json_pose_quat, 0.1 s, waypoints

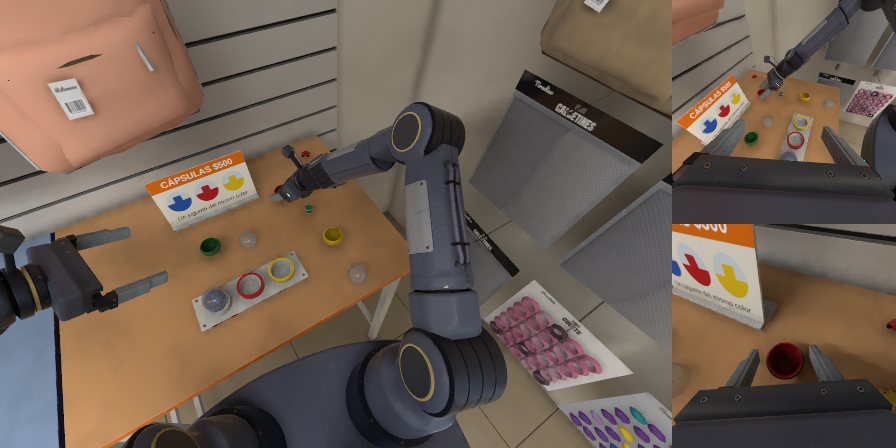R 672 -80 36, 55 46 -70, 64 -77 -1, 71. L 382 198 282, 43 -75 -50, -89 -46 -6, 110. Base. Camera 41 -25 717, 54 -20 -82, -34 -94 0
{"right": {"position": [0.672, -0.080, 0.036], "rotation": [0.136, -0.866, -0.314, -0.366], "gripper": 0.071}, "left": {"position": [0.382, 0.198, 0.282], "rotation": [0.235, 0.732, -0.464, 0.440], "gripper": 0.110}, "base": [0.000, 0.000, 0.000]}

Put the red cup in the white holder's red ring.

{"right": {"gripper": 0.049}, "left": {"position": [0.381, 0.198, 0.282], "rotation": [0.234, 0.732, -0.464, 0.440]}}
